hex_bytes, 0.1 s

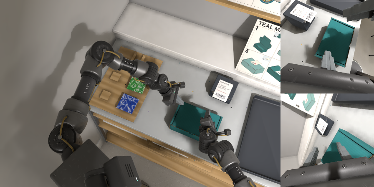R 269 1416 535, 24 60 76, 38 67 -64, 60. L 132 1426 625, 55 82 -15, -26 0 -96, 0. Base. Camera 1574, -5 90 43, 100 5 0

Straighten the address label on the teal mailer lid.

8337C58627FB82B8EE739800800800800800800FFC800800800
